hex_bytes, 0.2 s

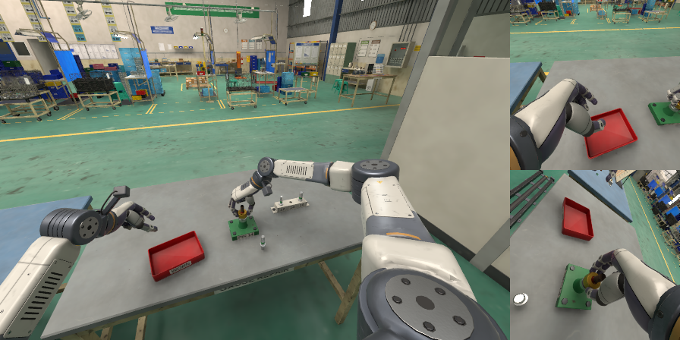R -49 547 580, 0 100 0, -100 0 -2, 28, tips 15 25 124, 24 68 125, 5 68 125, -10 43 56, -22 42 51. L -319 456 438, 48 82 30, 52 0 -85, 21, tips 15 -22 124, 15 -72 126, 6 -43 74, -10 -40 67, -21 -39 60. Base. Camera 643, 0 52 86, 100 0 0

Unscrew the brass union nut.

80080080080B802336DC6800800800800800800800800800800800800800800800800800800800800800C7E800800800800800800800800800800800800800800800800800800
